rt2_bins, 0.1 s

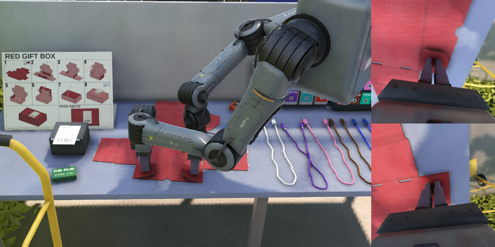R 347 141 26, 0 0 -100, -54 84 0, 12. L 489 233 26, 0 0 -100, -55 84 0, 12. Base. Camera -311 1116 997, 49 -68 -56, -80 -60 2

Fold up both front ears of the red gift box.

0 128 128 126 128 128 128 224 128 128 126 128 128 128 222 128 128 128
